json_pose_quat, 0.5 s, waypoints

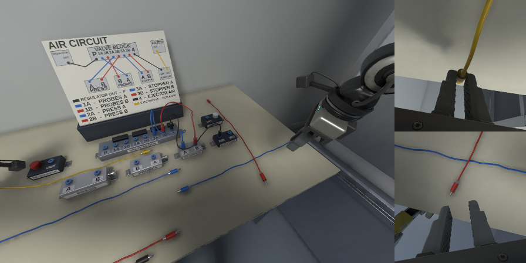R 371 -256 186, 14 16 -98, 76 -65 0, 24. L 291 654 57, -16 60 -78, -97 -26 0, 12. Base. Head 0 45. Camera 121 0 476, 71 0 -71, 0 -100 0
{"right": {"position": [0.371, -0.256, 0.186], "rotation": [0.046, -0.903, -0.415, -0.098], "gripper": 0.024}, "left": {"position": [0.291, 0.654, 0.057], "rotation": [0.202, -0.748, 0.575, 0.261], "gripper": 0.012}, "base": [0.000, 0.000, 0.000], "head": [0.001, 0.786]}

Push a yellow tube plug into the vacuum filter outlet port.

{"right": {"position": [0.371, -0.273, 0.171], "rotation": [0.029, -0.872, -0.486, -0.052]}, "left": {"position": [0.366, 0.591, 0.223], "rotation": [0.079, -0.880, 0.442, 0.157], "gripper": 0.000}}
